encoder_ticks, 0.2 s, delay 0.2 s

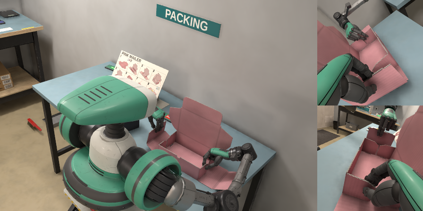R joints 54 31 -40 67 104 -96 -60, 481 -127 904, -38 24 -89, 2 97 25, 0, tips 19 43 123, 26 54 125, 7 54 126, -10 43 56, -22 41 51. L joints 38 54 -25 104 99 -80 -53, 452 193 955, 2 -15 -99, -11 98 -15, 0, tips 15 -39 123, 23 -52 125, 7 -51 125, -10 -42 57, -22 -42 51. Torso joints 266. Base. Camera -465 -665 1911, 62 57 -54, 71 -70 6
2666,2398,1597,2809,3236,957,1369,0,19,43,123,26,54,125,7,54,126,-10,43,56,-22,41,51,2482,2657,1758,3229,3176,1135,1444,0,15,-39,123,23,-52,125,7,-51,125,-10,-42,57,-22,-42,51,266,0,0,2048

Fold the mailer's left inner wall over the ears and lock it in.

2663,2390,1591,2790,3230,958,1363,0,19,72,107,20,38,117,5,38,115,-10,43,56,-21,41,52,2656,2562,1628,3242,3033,1027,1615,0,18,-55,117,21,-42,121,5,-41,120,-10,-43,56,-21,-42,51,265,0,0,2048
